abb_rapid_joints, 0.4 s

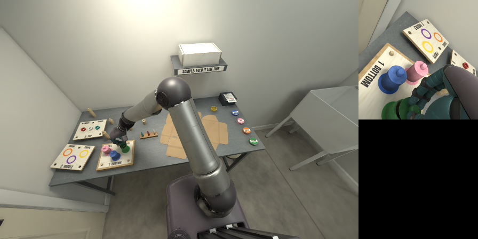R joints -25 46 20 90 33 26 -80, 431 431 120, 0 0 -100, 1 100 0, 7, tips 15 35 124, 23 57 125, 7 57 125, -11 43 56, -22 42 51. Torso joints 725. Base. Camera 18 143 785, 62 -11 -78, -17 -98 0
MoveAbsJ [-25.2,46.0,20.5,89.7,33.0,26.2,-79.9], vmax, fine, tool0;
g_MoveTo 7.2;
Set_thumb [15.3,34.8,124.4];
Set_index [23.4,56.6,125.0];
Set_middle [6.8,57.4,125.3];
Set_ring [-10.5,42.9,56.1];
Set_little [-22.1,42.0,51.0];
Set_torso [725.2];
Set_base [0.0,0.0,0.0];

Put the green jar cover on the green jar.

MoveAbsJ [-25.8,47.0,20.7,88.7,32.7,26.0,-79.9], vmax, fine, tool0;
g_MoveTo 0.0;
Set_thumb [15.4,43.0,122.2];
Set_index [22.5,52.7,123.5];
Set_middle [6.5,53.2,123.4];
Set_ring [-10.7,43.1,56.0];
Set_little [-21.7,42.0,50.9];
Set_base [0.0,0.1,0.0];
